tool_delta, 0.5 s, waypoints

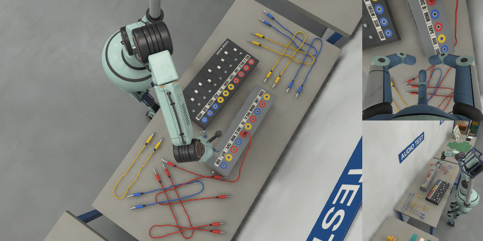R 110 1087 113, 36 92 13, 14 9 -99, 30, tips 0 -23 133, 20 11 133, -20 12 133. Base. Camera 2143, 0 98 21, 100 0 0

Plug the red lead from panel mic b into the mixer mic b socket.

R337529547493453554501i500500500m500500500 B500500500
